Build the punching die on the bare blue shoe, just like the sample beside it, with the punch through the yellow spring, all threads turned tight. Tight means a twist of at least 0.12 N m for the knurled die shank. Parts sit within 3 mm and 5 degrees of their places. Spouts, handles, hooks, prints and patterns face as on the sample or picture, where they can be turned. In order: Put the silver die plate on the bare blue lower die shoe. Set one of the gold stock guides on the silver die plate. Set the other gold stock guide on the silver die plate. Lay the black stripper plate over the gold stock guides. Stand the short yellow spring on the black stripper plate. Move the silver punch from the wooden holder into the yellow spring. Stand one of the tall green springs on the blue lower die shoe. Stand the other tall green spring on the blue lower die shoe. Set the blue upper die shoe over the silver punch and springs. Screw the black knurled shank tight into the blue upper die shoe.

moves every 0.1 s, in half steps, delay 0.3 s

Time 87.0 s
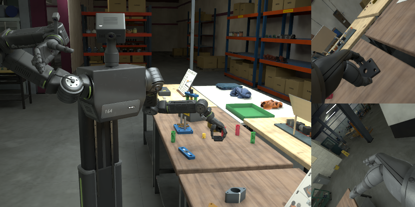C513 R424512474569523431428530438080t513490603i518589604m503590605r489590602l476588586e345510547 L585637660500600501400500508041t513488605i521434605m506434605r492466548l482466543e490599683

hold
hold
hold
hold
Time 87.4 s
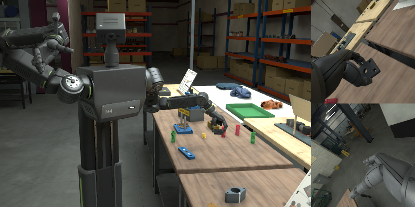C513 R424512474569523431428530438080t513490603i518589604m503590605r489590602l476588586e345510547 L585630660500600501401500514041t513488605i521434605m506434605r492465547l482465543e491596685

hold
L500500500
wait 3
Lt504466489i497518496r500499499 B500501501
B497506508
B491515520
B484527536
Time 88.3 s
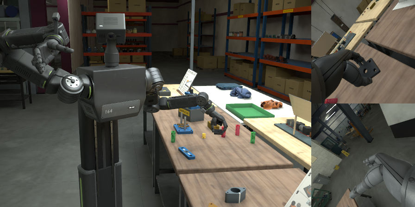C513 R424512474569523431428530438080t513490603i518589604m503590605r489590602l476588586e345510547 L585630660500600500401500514041t513488605i521434605m506434605r492465547l482465543e491597685

B478537550
B473545562
B469551570
B466555575
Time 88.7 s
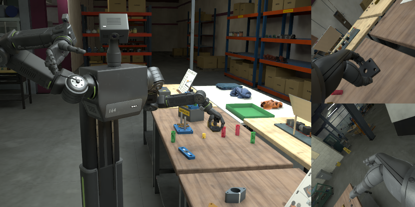C513 R436513479574524437432531433080t513490603i518589604m503590605r489590602l476588586e351510548 L583629677500600501400500506041t514488605i519434605m506434605r492464547l482465543e490597694

B465556576
B466554575
B469550570
B473544562
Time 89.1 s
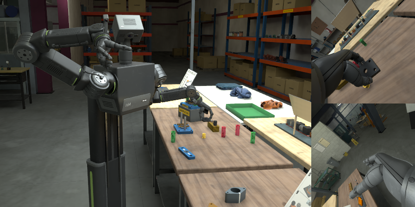C513 R471512507585524452447530421080t513490603i518589604m503590605r489590602l476588586e371510554 L575630730500600500401500486041t514488605i519434605m506434605r492464547l482465543e480597724

B478537550
B484527537
Lt502467490 B491516522
hold
